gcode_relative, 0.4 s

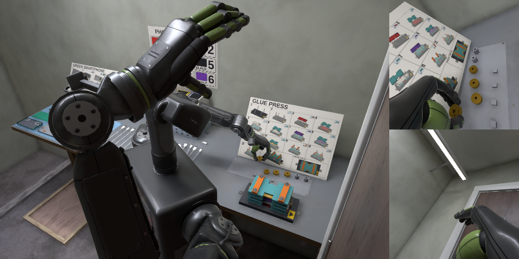R 56 -199 770, 91 15 -39, 39 4 92, 96, tips 15 -12 123, 21 106 124, 4 106 125, -13 107 122, -28 104 102. L 554 206 68, 0 0 -100, -95 31 -1, 19, tips 15 -30 124, 24 -62 125, 7 -66 125, -10 -41 57, -21 -41 52. Base. Camera -173 -555 920, 38 74 -55, 87 -49 -4

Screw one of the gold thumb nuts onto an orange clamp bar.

T1 G91 G1 X-0.5 Y0.1 Z0.0
T2 G91 G1 X-55.1 Y-56.6 Z52.4 A0.4 B-0.1 C7.8 S3.7
T2 M100 (thumb) 0.0 -2.2 -0.9
T2 M100 (index) -0.2 1.7 -0.1
T2 M100 (middle) -0.8 1.2 -1.1
T2 M100 (ring) 0.2 -1.4 -1.1
T2 M100 (little) -0.1 -1.1 -0.9
